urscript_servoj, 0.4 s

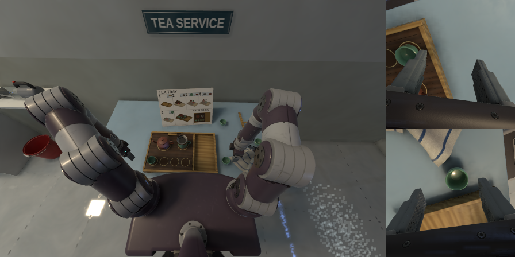R joints 14 18 55 103 -6 4 -88, 316 -255 142, 0 -1 -100, -98 18 0, 78. L joints 42 29 30 111 4 10 -72, 294 394 175, 0 -1 -100, 45 89 -1, 68. Torso joints 845. Base. Head 0 57. Camera 12 2 908, 54 0 -84, 0 -100 0
servoj([0.2526, 0.3112, 0.9624, 1.8004, -0.1016, 0.0647, -1.5376]) # right
rq_move(43) # right
servoj([0.7261, 0.4999, 0.5294, 1.9379, 0.0618, 0.1823, -1.2510]) # left
rq_move(70) # left
set_torso([0.845])
set_base([0.000, 0.000, 0.0000])
set_head([0.0008, 0.9958])

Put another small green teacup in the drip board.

servoj([0.2334, 0.4519, 1.0680, 1.6364, -0.0133, -0.0252, -1.7500]) # right
servoj([0.8235, 0.5013, 0.4659, 1.8783, -0.0022, 0.3007, -1.1607]) # left
set_base([0.000, 0.000, 0.0005])
